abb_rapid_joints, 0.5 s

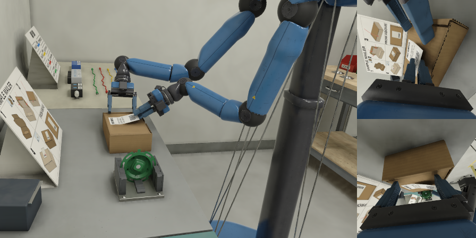R joints 5 30 67 43 -100 -95, 598 -112 90, -4 68 -73, -100 -9 -3, 90. L joints -49 8 92 -52 -71 156, 533 -49 98, 83 18 -52, -51 -11 -85, 12. Torso joints 738. Base. Camera 543 1218 567, -13 -93 -35, -99 11 9
T_ROB_R: MoveAbsJ [5.2,29.5,66.9,43.1,-100.5,-94.5], vmax, fine, tool0;
T_ROB_R: g_MoveTo 89.9;
T_ROB_L: MoveAbsJ [-48.7,7.9,91.6,-51.9,-71.1,155.7], vmax, fine, tool0;
T_ROB_L: g_MoveTo 12.2;
Set_torso [737.6];
Set_base [0.0,0.0,0.0];

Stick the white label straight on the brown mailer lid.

T_ROB_R: MoveAbsJ [5.0,29.4,66.0,42.5,-99.5,-95.2], vmax, fine, tool0;
T_ROB_L: MoveAbsJ [-48.6,8.2,91.6,-51.6,-71.3,155.3], vmax, fine, tool0;
T_ROB_L: g_MoveTo 13.2;
Set_base [-0.1,0.0,0.0];
